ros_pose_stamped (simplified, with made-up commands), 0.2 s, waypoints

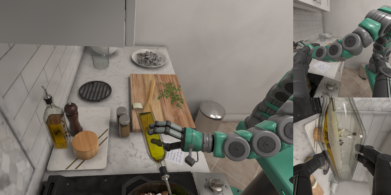R 730 -28 210, 91 -38 -15, 17 3 98, 52, tips 0 -35 145, 12 33 146, -12 34 146. L 416 216 346, 9 -99 -7, -100 -9 1, 126, tips 0 75 145, 12 -74 147, -12 -74 147. Camera 867 347 707, -19 -74 -65, -98 19 8
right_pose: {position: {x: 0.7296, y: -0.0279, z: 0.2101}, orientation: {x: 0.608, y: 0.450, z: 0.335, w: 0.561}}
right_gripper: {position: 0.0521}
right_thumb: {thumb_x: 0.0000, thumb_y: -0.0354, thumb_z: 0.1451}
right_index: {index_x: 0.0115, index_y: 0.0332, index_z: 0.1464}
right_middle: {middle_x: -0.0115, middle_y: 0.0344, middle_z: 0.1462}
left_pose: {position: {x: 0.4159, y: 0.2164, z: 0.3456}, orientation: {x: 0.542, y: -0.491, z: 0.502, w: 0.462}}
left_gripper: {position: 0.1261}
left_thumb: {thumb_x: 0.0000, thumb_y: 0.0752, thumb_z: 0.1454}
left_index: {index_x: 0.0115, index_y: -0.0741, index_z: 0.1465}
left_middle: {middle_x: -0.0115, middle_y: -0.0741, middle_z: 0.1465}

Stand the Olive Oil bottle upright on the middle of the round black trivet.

right_pose: {position: {x: 0.7301, y: -0.0317, z: 0.2095}, orientation: {x: 0.648, y: 0.427, z: 0.364, w: 0.515}}
right_gripper: {position: 0.0372}
right_thumb: {thumb_x: 0.0000, thumb_y: -0.0044, thumb_z: 0.1352}
right_index: {index_x: 0.0115, index_y: 0.0099, index_z: 0.1405}
right_middle: {middle_x: -0.0115, middle_y: 0.0113, middle_z: 0.1403}
left_pose: {position: {x: 0.4159, y: 0.2163, z: 0.3456}, orientation: {x: 0.542, y: -0.491, z: 0.502, w: 0.462}}
